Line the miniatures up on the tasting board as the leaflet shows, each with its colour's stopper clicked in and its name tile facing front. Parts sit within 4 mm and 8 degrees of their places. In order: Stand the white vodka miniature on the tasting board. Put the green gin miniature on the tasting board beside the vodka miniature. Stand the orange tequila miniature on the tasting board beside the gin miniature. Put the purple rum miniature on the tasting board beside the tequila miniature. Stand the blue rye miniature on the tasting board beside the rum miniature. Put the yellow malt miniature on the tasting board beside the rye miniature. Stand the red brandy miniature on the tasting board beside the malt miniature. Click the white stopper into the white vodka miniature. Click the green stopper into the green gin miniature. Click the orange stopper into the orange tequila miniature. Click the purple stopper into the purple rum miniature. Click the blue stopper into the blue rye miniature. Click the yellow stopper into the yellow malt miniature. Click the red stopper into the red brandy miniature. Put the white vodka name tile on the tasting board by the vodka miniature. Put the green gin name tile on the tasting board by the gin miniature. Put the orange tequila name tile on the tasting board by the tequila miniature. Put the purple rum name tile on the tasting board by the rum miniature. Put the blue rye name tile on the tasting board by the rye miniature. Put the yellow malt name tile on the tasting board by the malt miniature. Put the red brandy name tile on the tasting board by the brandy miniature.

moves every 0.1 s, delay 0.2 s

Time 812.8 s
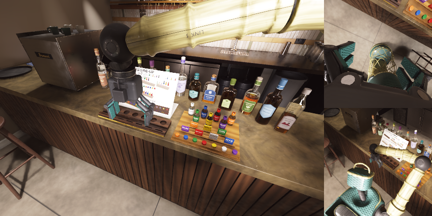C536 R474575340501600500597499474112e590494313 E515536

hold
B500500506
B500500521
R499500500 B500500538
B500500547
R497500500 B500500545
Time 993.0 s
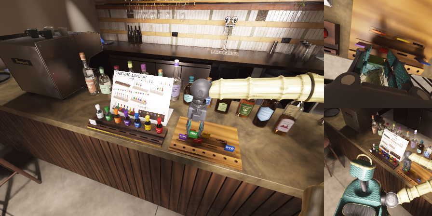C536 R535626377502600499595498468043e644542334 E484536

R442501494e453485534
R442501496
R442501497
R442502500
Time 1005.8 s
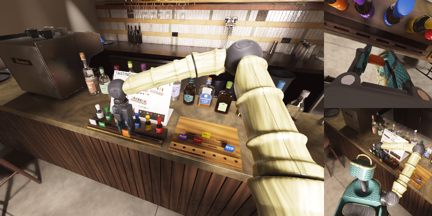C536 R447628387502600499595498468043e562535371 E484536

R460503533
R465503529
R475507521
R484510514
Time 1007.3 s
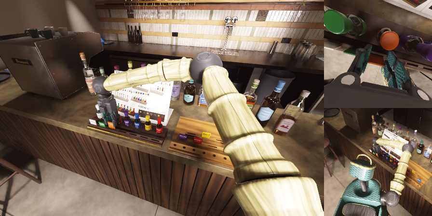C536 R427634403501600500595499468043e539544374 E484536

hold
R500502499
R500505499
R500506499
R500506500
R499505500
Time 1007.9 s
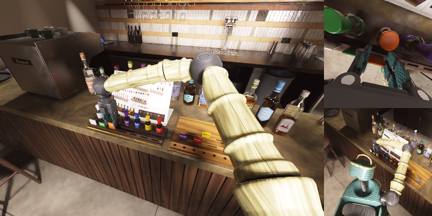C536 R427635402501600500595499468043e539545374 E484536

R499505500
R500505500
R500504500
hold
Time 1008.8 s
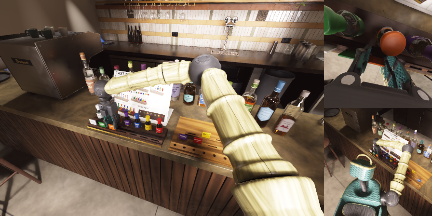C536 R427639403501600500595499468043e539546374 E484536

hold
R500500500
hold
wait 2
R500491500
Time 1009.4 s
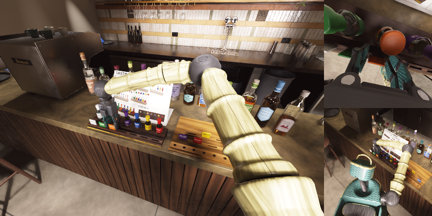C536 R427639402501600500595499468054e539546374 E484536

R501481499
R510470496
R521466491500500500504
R535474487
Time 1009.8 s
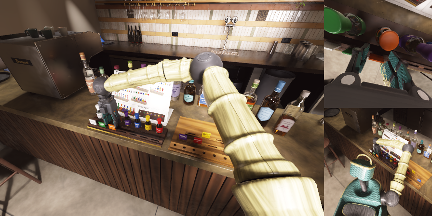C536 R429632402501600500595499468054e542542373 E484536

R545489483
R550498481
R551500481499500499500
R551500481
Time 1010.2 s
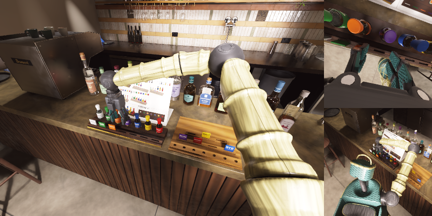C536 R449625394500600500595500468058e560536371 E484536

R551501480
R551500480
R551501480
R551501481
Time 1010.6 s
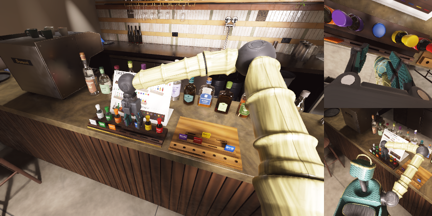C536 R468625387501600500595499468058e582533367 E484536

R551500481
R552500485
R553500489
R554501495
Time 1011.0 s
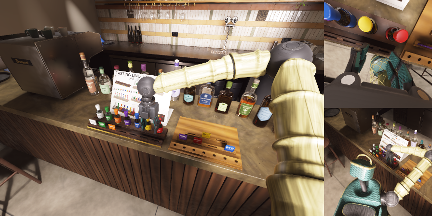C536 R493625379501600500595499468058e604534359 E484536

R554501502
R553501509
R550500513e542516475
R545501513
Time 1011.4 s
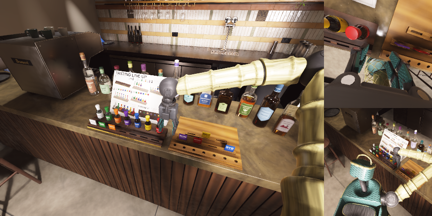C536 R516625381501600499595499468058e625538348 E484536

R537504512
R525510508
R513516504
R504515502
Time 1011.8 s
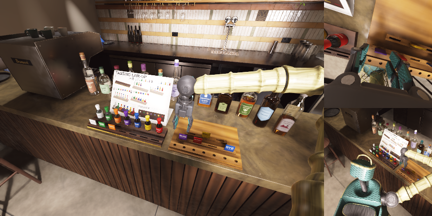C536 R529626385501600499595499468058e637544340 E484536

R500510501
hold
hold
hold
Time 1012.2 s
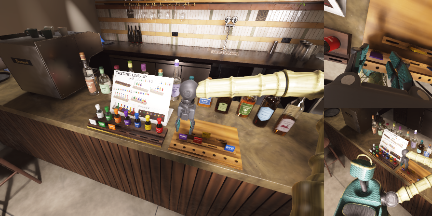C536 R530631385501600499595498468058e638545341 E484536

hold
hold
R499500499
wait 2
R499499500
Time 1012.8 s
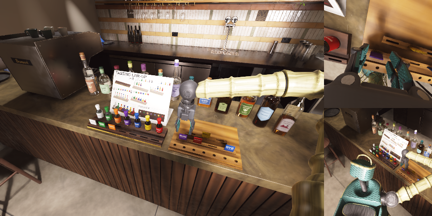C536 R530631385501600499595498468058e638545341 E484536

hold
R499500500
R499506499
R500512499
R500516500
R500517500
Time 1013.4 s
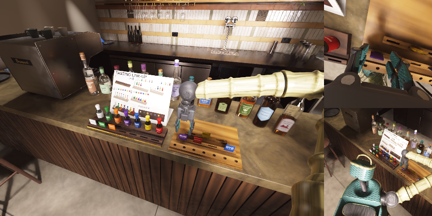C536 R530634385501600499595498468058e637546341 E484536

R499513500
R499508499
hold
hold
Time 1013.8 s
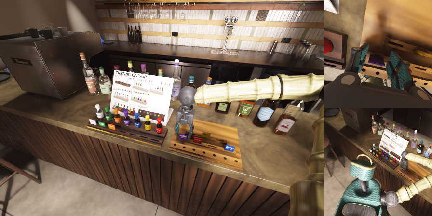C536 R530639385501600499595498468058e636547343 E484536

R500500500500500500474
hold
hold
hold
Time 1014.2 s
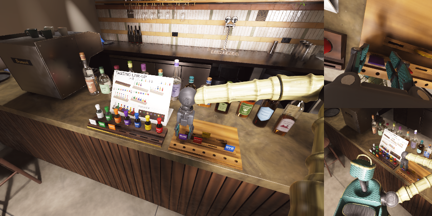C536 R530640385501600499595498468043e636548343 E484536

hold
hold
R499490500
R497479499
R488468495e498488499
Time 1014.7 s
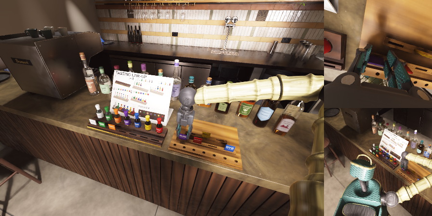C536 R530637385501600499595498468043e636547342 E484536

R476464490e490485505
R462474485500500500500
R451490483
R445500486
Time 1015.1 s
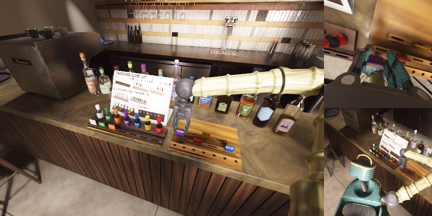C536 R518625381501600500595499468043e631541345 E484536

R443502492
R444503501
R444503508
R445503515e447500524
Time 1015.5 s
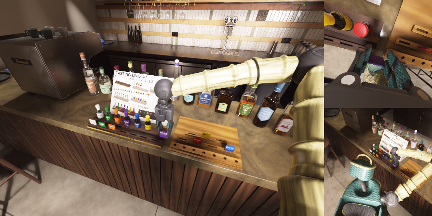C536 R497626378502600499595498468043e610535357 E484536

R446503519e448503522
R447503521
R447503521
R447503521
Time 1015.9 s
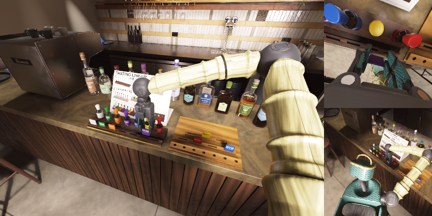C536 R471628386502600499595498468043e587535366 E484536

R448503520
R453503519
R459504516
R470507512
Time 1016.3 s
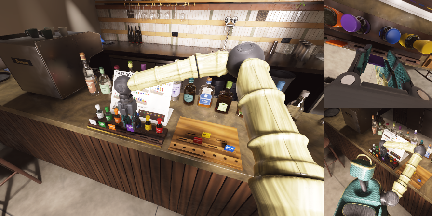C536 R453629393502600499595498468043e565537371 E484536

R481511509
R492512505
R498509502501500500500
R500504500
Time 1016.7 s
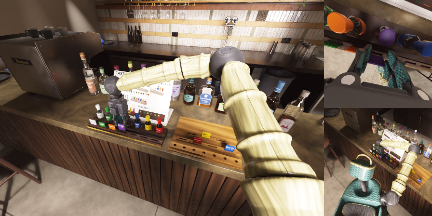C536 R443633397501600499595498468043e556540373 E484536

hold
hold
hold
hold
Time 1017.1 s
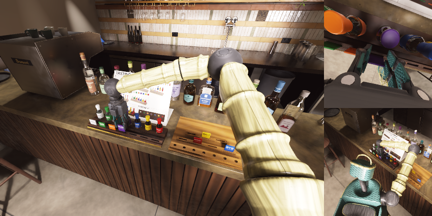C536 R443634397501600500595499468043e555540373 E484536

hold
hold
R501500500
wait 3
R499500500
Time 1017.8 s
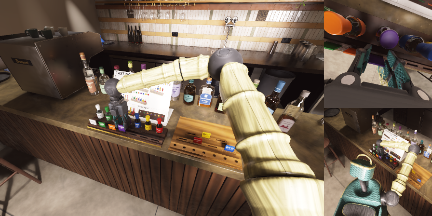C536 R444634397501600500595499468043e556540373 E484536

R500502500
R500505500
R500506500
R500506500
R500505499
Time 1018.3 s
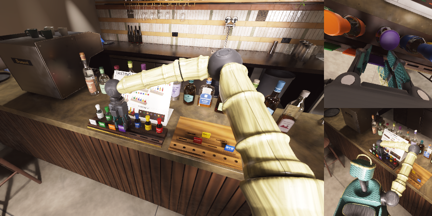C536 R443636397501600500595499468043e555541373 E484536

R500505499
R500505500
R499504500
hold
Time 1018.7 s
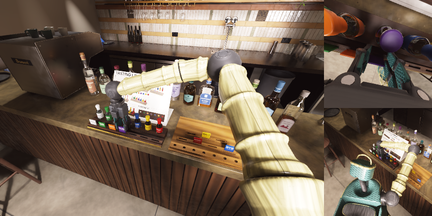C536 R444638397502600500595499468043e555542374 E484536

hold
hold
R500500500499500500511
hold
hold
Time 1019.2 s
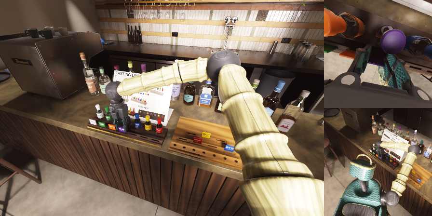C536 R443638397501600499595498468052e555543374 E484536

hold
hold
hold
R500491500
R502481499500500500504
